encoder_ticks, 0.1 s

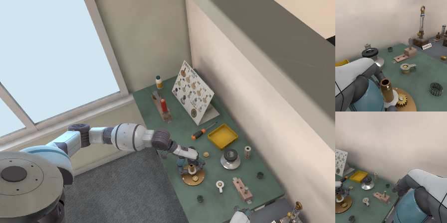R joints 48 57 -22 125 73 -70 40, 595 -194 316, -12 45 -88, 97 26 0, 119, tips 21 -14 152, 30 130 154, 6 130 155. L joints 34 49 -33 110 55 -49 27, 625 185 45, -8 -40 -91, -97 26 -3, 23, tips 25 -28 133, 25 -87 135, 9 -55 79. Torso joints 513. Camera 399 -511 1438, 15 62 -77, 90 -40 -15
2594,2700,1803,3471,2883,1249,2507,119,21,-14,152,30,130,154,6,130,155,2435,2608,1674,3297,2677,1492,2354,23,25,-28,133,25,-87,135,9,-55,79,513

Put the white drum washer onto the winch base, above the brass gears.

2593,2700,1803,3471,2883,1249,2506,119,21,-14,152,30,130,154,6,130,155,2426,2599,1668,3279,2670,1511,2341,7,25,-32,132,25,-83,134,9,-55,79,513
